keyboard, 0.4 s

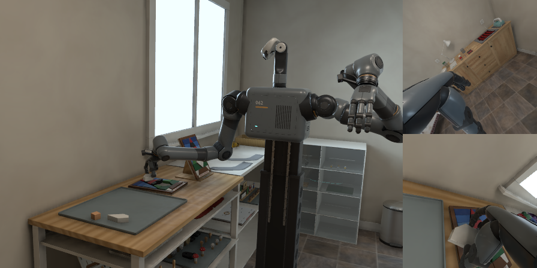R -259 513 1783, -1 100 -1, -42 1 91, 24, tips 17 19 108, 26 73 109, 6 45 65, -13 42 58. L 496 127 1077, 0 100 0, 47 0 88, 96, tips 17 13 122, 29 -106 123, 6 -107 125, -18 -107 121. Base. Camera 603, 0 15 99, 100 -3 0

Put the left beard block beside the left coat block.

R> d22 r2 w23 e32 x15
